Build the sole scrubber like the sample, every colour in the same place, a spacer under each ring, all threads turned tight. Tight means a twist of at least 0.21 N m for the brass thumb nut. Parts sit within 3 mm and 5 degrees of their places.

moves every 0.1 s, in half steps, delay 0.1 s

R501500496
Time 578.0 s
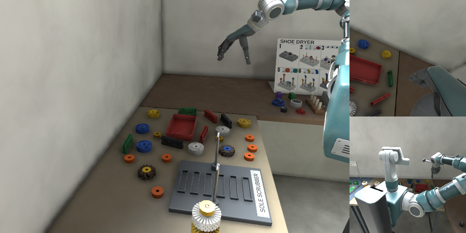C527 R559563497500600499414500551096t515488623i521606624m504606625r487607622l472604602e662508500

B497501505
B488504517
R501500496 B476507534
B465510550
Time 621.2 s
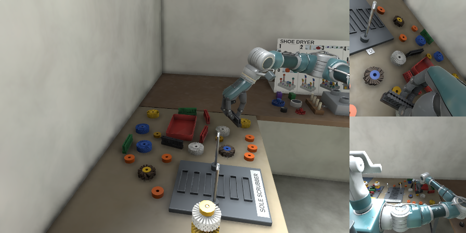C527 R557606458512599503402513485011t514533624i524558625m506559625r490542556l478541551e646567500

R491492393501514492500
R491488393501514492500
R491490391503516494500
R491492391503516494500
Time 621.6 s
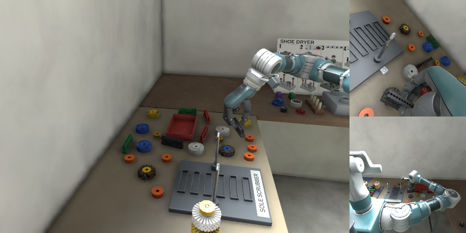C527 R556605438517598503402517494011t514533624i524558625m506559625r490542556l478541551e632568497

R491498391503514494500e397492449
R491506393503514494500e401488442
R492518395503514494500
R492530397501516494500
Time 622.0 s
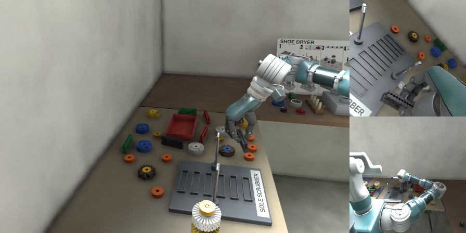C527 R553605413522597503403522506011t514533624i524558625m506559625r490542556l478541551e605567483

R493544403501516494500
R493554413503514494500
R496550432503510496500
R499540451500506498500
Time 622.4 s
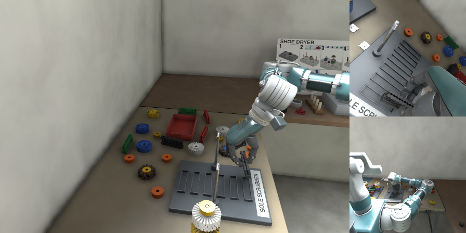C527 R552615395526596502405526516011t514533624i524558625m506559625r490542556l478541551e591572468

R498522475
hold
R502502498
hold
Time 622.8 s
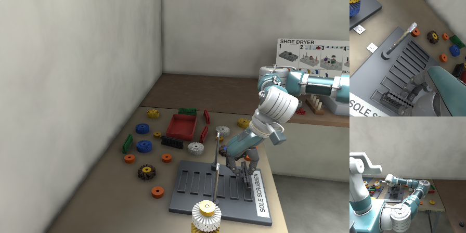C527 R552618392527596501405526517011t514533624i524558625m506559625r490542556l478541551e589573466

R503502496
R506506491504504503500
R509514485505508507500
R506518487503508507500
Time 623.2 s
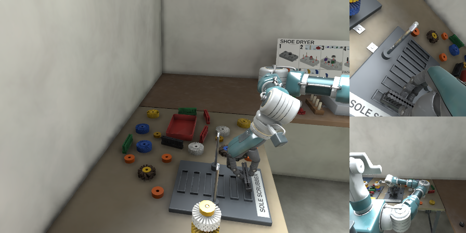C527 R552619391525597502405524520011t514533624i524558625m506559625r490542556l478541551e589573465

R503518492
R502516498
R503514496
R501508494
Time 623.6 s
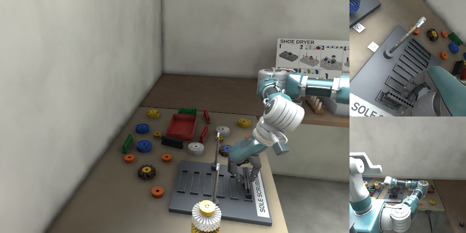C527 R553622390523597502405522522011t514533624i524558625m506559625r490542556l478541551e588575463

R499504492
R501502494494500501500
R502504500487502502500
R500504502
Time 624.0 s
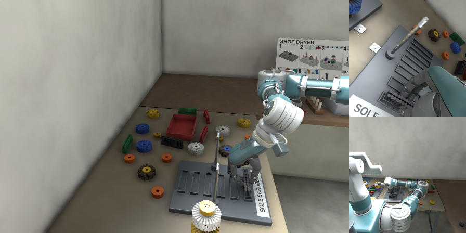C527 R552623389523597499405523522011t514533624i524558626m506559625r490542556l478541551e588576463

R496504499
R498502500501500506500
R502504500502500513500
R508506499504500521500
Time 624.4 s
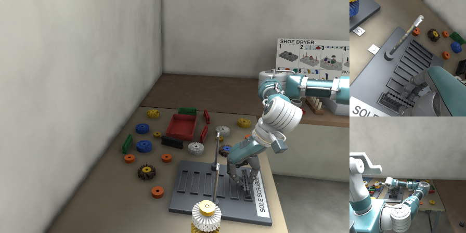C527 R552623389520598497404520522011t514533624i524558625m506559625r490542556l478541551e590577465

R514508499505500527500
R517506497505500529500
R515506497504500525500
R509504496503500515500
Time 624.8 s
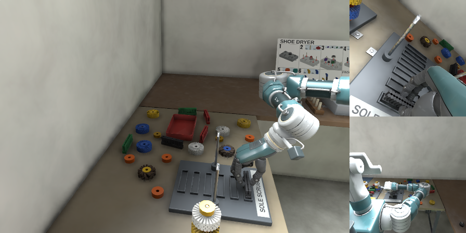C527 R554624389502600500402502522011t514533624i524558625m506559625r490542556l478541551e591579467

R505504497501500506500
hold
Rt503514496r500501499
Rt502511497i499494498m500495498
Rt501504499i500498499m500498499r500501500
R500502498502502498500t500499500i500501500m500501500r500499500
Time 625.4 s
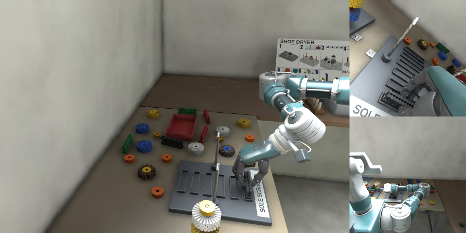C527 R554624389497600500403497522011t514532624i524558625m506559625r490543556l478541551e591579467

Rt500499500i500501500m500501500
R500502498t500498500i500502500m500502500
R500502500t500498500i500503500m500503500
R500500500t500495500i500507500m500506500r500500502l500499501
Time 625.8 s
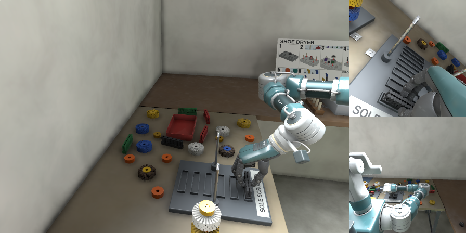C527 R554625389497600501403497523017t514529624i524561625m506562625r490542556l478541551e590579466

R500494498r500500504l501498503
R500486498t501498500r500499503l501498505e498482502
R503476496t501501500r500499506
R503470496t501501500
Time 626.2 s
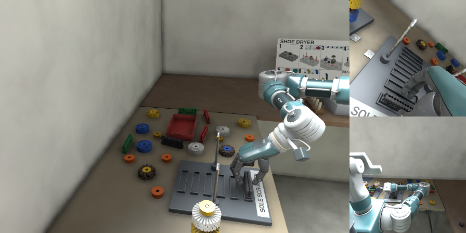C527 R554622390497600501403497523026t514526624i524566625m506567625r490541560l479539555e590578466

R503478496r500500504l500500502
Rr500500502
R502500500500500500500r500500502l500500502
hold
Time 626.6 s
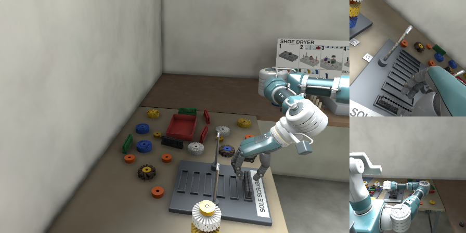C527 R554619389497600501403497523025t515527624i524567625m506567625r490540565l478539558e590575466

R500498500t500497500i500503500m500503500l501500502
R500480510500498500500t500494500i500506500m500506500
R497456526500496500500
R496432544500496500500
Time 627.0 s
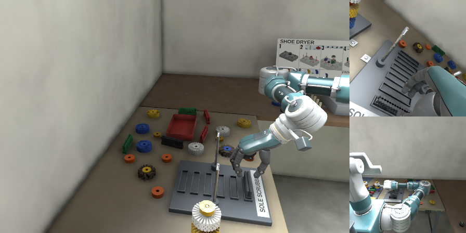C527 R554616391497600501402497522033t515523624i524571626m506571625r490540566l479539560e591574467

R496418554500494500500
R494420566500492500500
R492430578500492500500e566464561
R490450590500494500500e578474565
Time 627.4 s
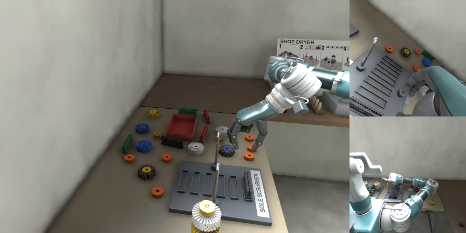C527 R552600404497600501402497517036t515521624i524573626m506573625r490540566l479539560e599567477

R489468598498494500500
R488492603500494498500
R488510603500494498500
R488522601500494500500
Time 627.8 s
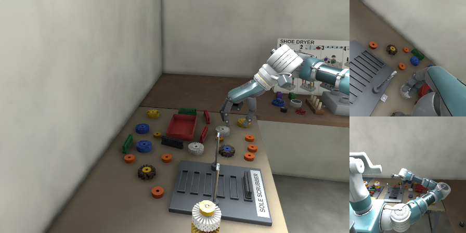C527 R549595428499600500401499512037t515521624i524573626m506573625r490540566l479539560e621565492

R490526604500494500500
R490528604500494500500
R488530601500492500500
R488530601500492500500
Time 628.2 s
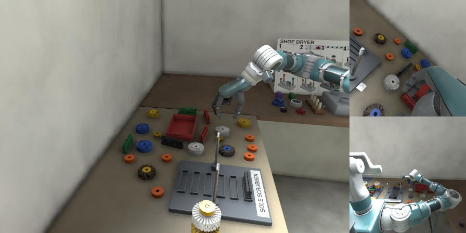C527 R546600451499600500400499507037t515521624i524573626m506573625r490540566l479539560e637568498

R488528601500494500500
R488528601500494500500
R488528601502494500500
R488528601502494502500
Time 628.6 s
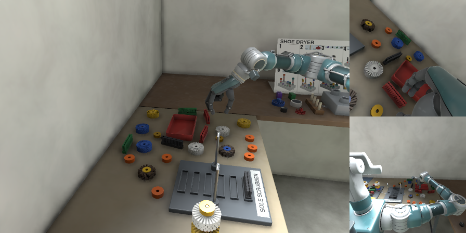C527 R543606473500600500400500502037t515521624i524573626m506573625r490540566l479539560e645569500

R490528602500494502500e517494505
R490528602500492500500
R488526601502492500500
R488530599502494500500
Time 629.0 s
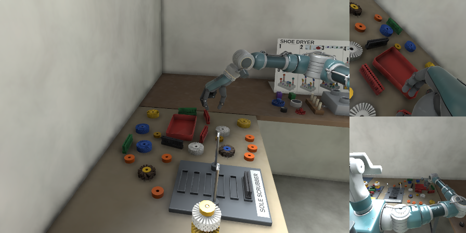C527 R541612492500600499400500498037t515521624i524573626m506573625r490540566l479539560e647569500

R489528596500494500500
R492522578
R494516558
R497508530502498500500
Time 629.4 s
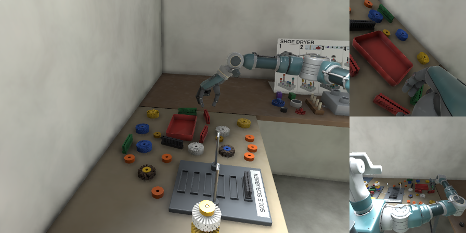C527 R539617511500600499400500494037t515521624i524573626m506573625r490540566l479539560e644571500

hold
hold
hold
R502512486t500503500i500497500m500497500
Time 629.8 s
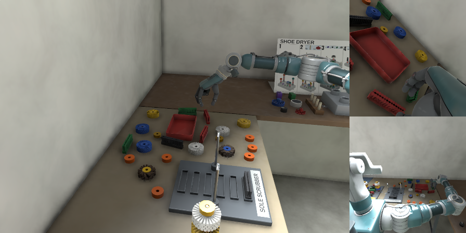C527 R538618514500600499400500493037t515521624i524573626m506573625r490540566l479539560e642571499

R503526474502500500500t500506500i500494500m500495500
R503536472m500495500
R502538478t500504500i500494500m500495500
R502534488t500504500i500494500m500495500
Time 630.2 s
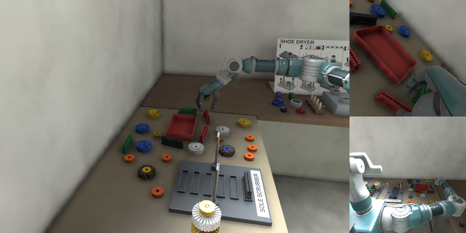C527 R538623510500600500400500493026t515526624i524567626m506568625r490540566l479539560e643572499

R501528494t500504500i500494500m500495500
R503520496t500504500i500494500m500495500
R501510496t500504500i500494500m500495500
R500504498t500504500i500494500m500495500
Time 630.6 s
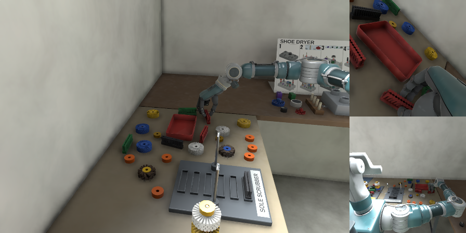C527 R538629509500600500400500493014t515531624i524559626m506561626r490540566l479539560e643574499

R502502498t500499500i499499500m500494500
Rt500503499i499497499m500499499
Rt501510497i499494498m500497498r500500499l500500499
R501498494t501516495i499492497m500496497r500500497l500500497
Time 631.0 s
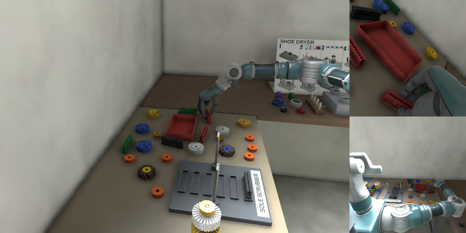C527 R538629509500600500400500493013t515530625i524558626m506558626r490540566l479539560e643574499

R502482476502502498500t501517495i498492497m499494497
R502462454502504498500i498492497r500500497l501500497
R502442431501504496500t502515496r500500497
R503436417501504494500l501501498
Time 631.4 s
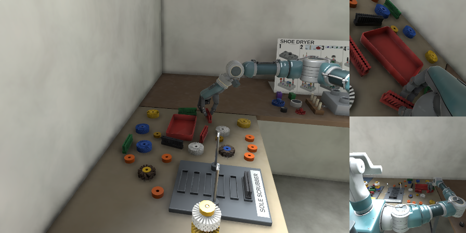C527 R539622500502600501400502496011t514532624i524557626m506559625r490540562l479539556e644572500

R503436405501506494500t503515496r500500497l500500498
R503442401501506494500e482480499
R504448397501504494500r500501497l500500498e472480495
R505450395501504492500e465490492
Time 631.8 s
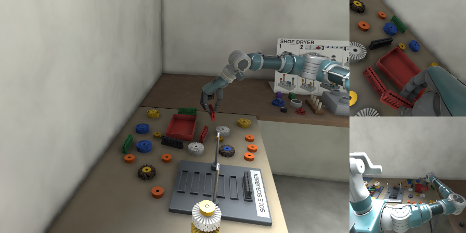C527 R539611483505600502400505499011t515532624i524557626m506559625r490540559l479539554e642570499

R505456393499506492500e457492490
R505460393499506494500r500501498l500501499
R505460393501504494500
R503460393501504494500
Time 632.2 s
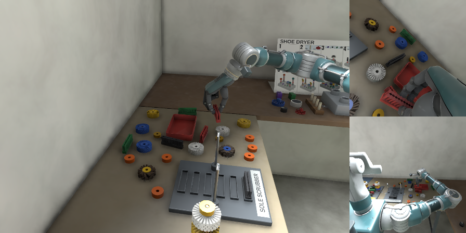C527 R540601461510600502401510503011t515532624i524557626m506559625r490542557l479540552e633567497

R503458393501506494500i498491497r499501499l500501499
R505460391501506492500e427472465
R505460391501504492500
R503462391501504494500
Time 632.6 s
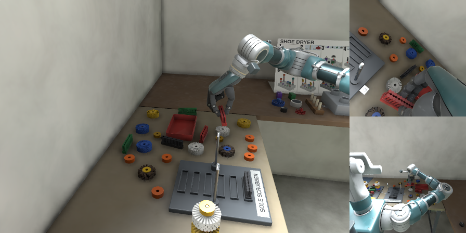C527 R541592438515599502401515507011t515532624i524558626m506559625r490542556l478541551e619564491

R503472391501504494500
R504486389501506494500
R505514391501506494500
R504540399501504494500e441498443
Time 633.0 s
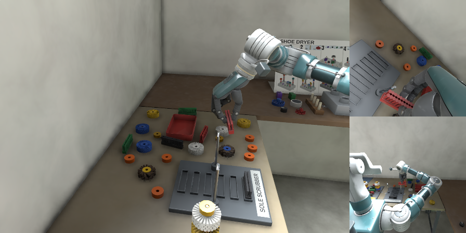C527 R541588415519598502402518511011t515532624i524558626m506559625r490542556l478541551e603559480

R503568415501504494500
R502586431501506494500
R502598443501506494500
R501598451501504494500
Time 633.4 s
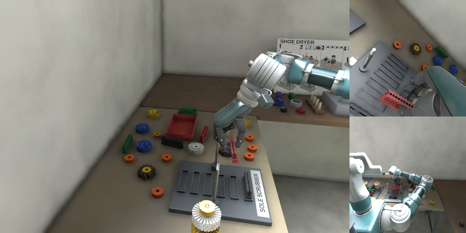C527 R542603399524597502404523515011t515532624i524558626m506559625r490542556l478541551e592561469

R501582460501504496500
R503562470
R503534484
hold
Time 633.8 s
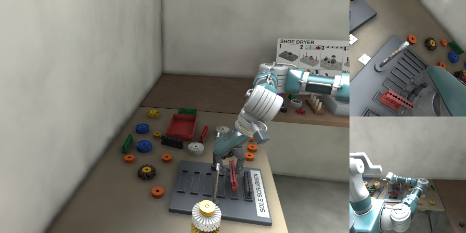C527 R542619391526596502405526517011t515532624i524558626m506559625r490542556l478541551e587571463

hold
hold
R504504499498504502500
R508510499496508501500e505500507
R508516501t501515496r500501500
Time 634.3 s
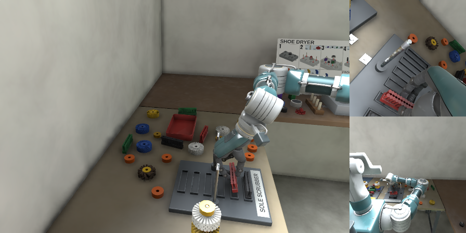C527 R543619391526597500405525519011t515532624i524558626m506559625r490542556l478541551e588571463

R504518501
R502518498
R501512496
R499506492
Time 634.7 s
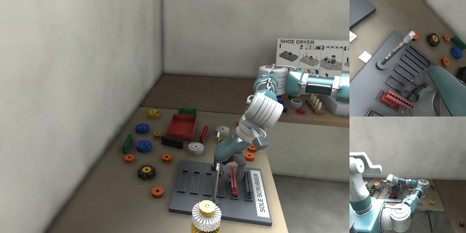C527 R543623391526597499405525520011t514532625i524557626m506559625r490543556l478541551e588573464

R499504492
R501504496493500503500
R502504500487502504500
R500504500
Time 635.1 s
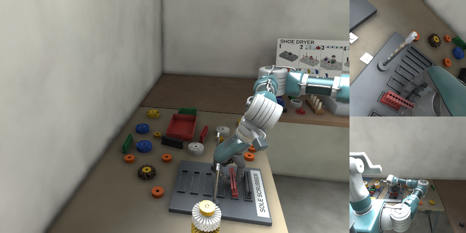C527 R543623391525597496405525519011t513532625i524557626m506559625r490543556l478541551e588573464

R498504500
R498504500501500506500
R502504500502500513500
R508504499504500521500
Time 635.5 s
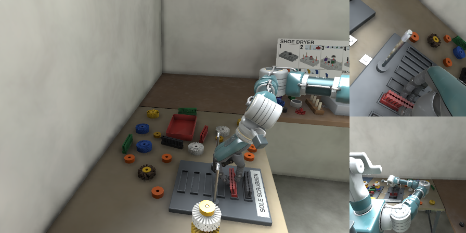C527 R542624391520598494404521519011t514532625i524557626m506558625r490543556l478541551e590575466

R513506498505500527500t502515495m500495498
R515508497505500529500
R514508499506500525500
R509506497503500517500
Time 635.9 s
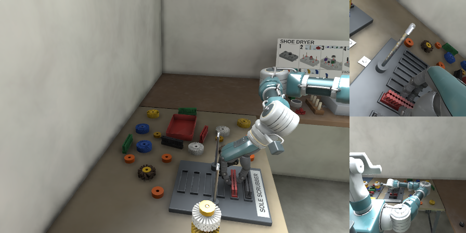C527 R544624391503600497402504519011t514532624i524557626m506559625r490543556l478541551e591576468

hold
hold
R500502498
hold
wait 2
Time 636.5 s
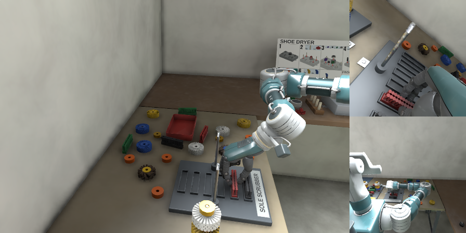C527 R545624391499600497402499520011t514532624i524557626m506559625r490543556l478541551e592577468

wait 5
R502502498500502500500t501507498i499496499m500498499
R502504498t500499500i500501500m500501500
hold
Rt500499500i500502500m500502500
